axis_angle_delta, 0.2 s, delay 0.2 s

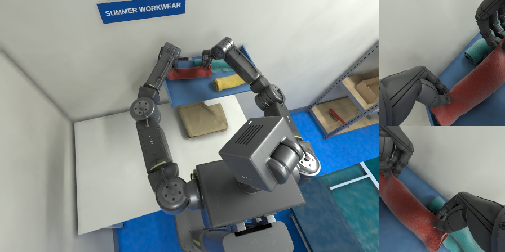R 714 -76 448, -5 12 -99, 99 13 -4, 5, tips 14 27 105, 19 43 106, 3 45 105, -11 38 102, -23 40 91. L 724 80 446, -4 -5 -100, -99 13 3, 3, tips 11 -25 106, 19 -39 104, 3 -43 106, -11 -39 102, -23 -40 92. Base. Camera -14 216 1214, 44 -15 -88, -22 -97 6

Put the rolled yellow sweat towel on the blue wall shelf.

right position: 0.9 0.0 -1.0; rotation: -0.84 0.41 -0.36 0.2; gripper: 0.0; thumb: 0.0 1.9 -0.7; index: -0.2 -0.9 -0.4; middle: 0.0 -0.6 -0.3; ring: 0.1 -0.1 0.0
left position: 0.9 0.0 -1.1; rotation: 0.24 -0.82 0.51 0.2; gripper: 0.0; thumb: 0.3 -2.1 -0.7; index: -0.2 0.8 -0.3; middle: 0.1 0.5 -0.3; ring: 0.0 0.1 0.0; little: 0.0 0.0 0.0
base: 0.0 0.0 0.0
